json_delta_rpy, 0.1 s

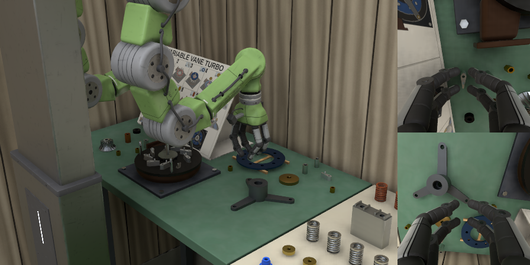R 392 -152 106, 0 0 -100, -17 99 0, 14, tips 19 -15 147, 18 15 147, -18 14 147, -18 -14 146. L 365 258 35, -1 0 -100, -100 10 1, 13, tips 19 14 146, 18 -15 147, -18 -14 147, -18 14 146. Base. Camera -581 -1170 773, 56 72 -40, 78 -62 -3

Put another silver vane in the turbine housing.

{"right": {"grip": 0.12}, "left": {"position": {"x": 0.2, "y": -0.9, "z": -6.1}}}
